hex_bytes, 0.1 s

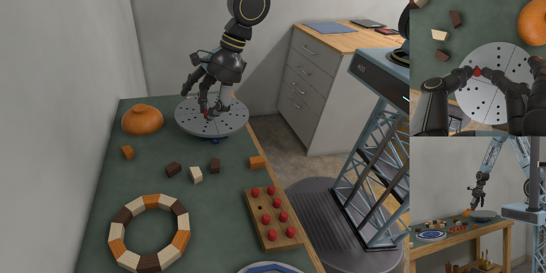R 4 357 561, -32 94 -8, -44 -8 89, 14, tips 0 -20 176, 30 100 173, 0 17 178, -30 100 173. Base. Camera 490, -1 63 78, 100 1 0

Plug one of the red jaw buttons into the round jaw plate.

7FF802838800800800FFF800800800800800800800800800800800800800800800
